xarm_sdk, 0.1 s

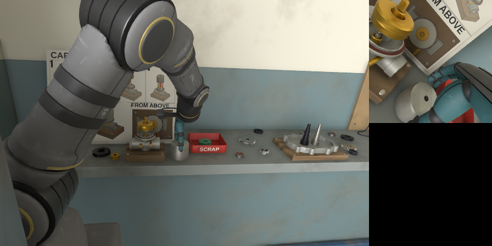R 435 -253 51, 0 0 -100, 100 -3 0, 70, tips 13 -2 105, 21 80 105, 5 81 106. Base. Camera -227 -163 376, 92 -14 -36, -13 -99 6
arm.set_servo_cartesian([435.2, -252.6, 50.9, -180.0, -0.2, 88.4])
arm.set_gripper_position(741)
arm.move_thumb(12.9, -2.4, 104.6)
arm.move_index(20.5, 79.9, 105.3)
arm.move_middle(5.3, 80.9, 105.5)
base.move(0.0, 0.0, 0.0)

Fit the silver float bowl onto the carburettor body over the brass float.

arm.set_servo_cartesian([435.4, -252.6, 35.9, -180.0, -0.2, 88.3])
arm.set_gripper_position(736)
arm.move_thumb(13.0, -2.3, 104.6)
arm.move_index(20.5, 80.1, 105.3)
arm.move_middle(5.2, 81.2, 105.5)
base.move(-0.1, 0.0, 0.0)
